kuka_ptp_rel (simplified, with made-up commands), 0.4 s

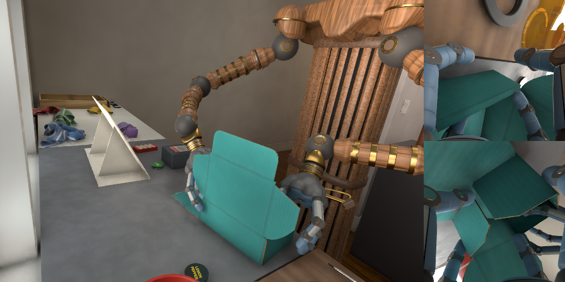R joints 41 60 -105 92 98 -47 -60, 609 58 916, -11 71 -69, -11 69 72, 93, tips 0 -52 180, 96 2 179, 0 60 179, -78 -1 179. L joints 74 61 -129 129 0 -85 -38, 572 302 928, 64 26 -73, 20 86 48, 87, tips 0 53 179, 53 0 179, -1 -54 179, -55 2 179. Torso joints 476. Base. Camera 1061 598 1323, -57 -77 -29, -82 56 11

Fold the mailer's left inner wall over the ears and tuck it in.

R: GRIP(98.1)
L: PTP_REL {A1 -0.94, A2 1.58, A3 -0.30, A4 -0.15, A5 0.87, A6 0.58, A7 -2.05}
L: GRIP(86.8)
L: SET_middle({middle_x 0.7, middle_y -0.3, middle_z -1.0})
L: SET_ring({ring_x 2.3, ring_y -1.7, ring_z -0.2})
